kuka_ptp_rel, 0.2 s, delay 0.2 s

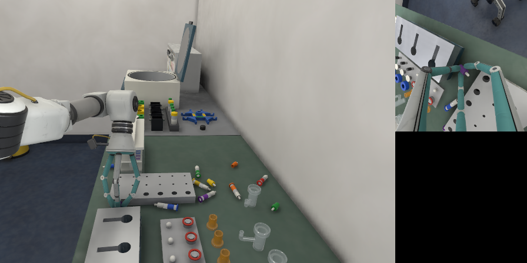R joints 61 49 -66 57 68 -108 -11, 496 -579 41, -46 -12 -88, 85 23 -48, 11, tips 0 -8 197, 14 7 198, -12 6 198. Torso joints 401. Base. Camera -43 -864 541, 91 13 -40, 17 -98 8

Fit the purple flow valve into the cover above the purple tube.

PTP_REL {A1 -0.33, A2 1.38, A3 -1.22, A4 5.72, A5 -2.83, A6 3.02, A7 -8.02}
GRIP(0.0)
SET_thumb({thumb_x 0.0, thumb_y -3.4, thumb_z 0.8})
SET_index({index_x 2.7, index_y 2.1, index_z 1.2})
SET_middle({middle_x -4.1, middle_y 1.6, middle_z 1.3})
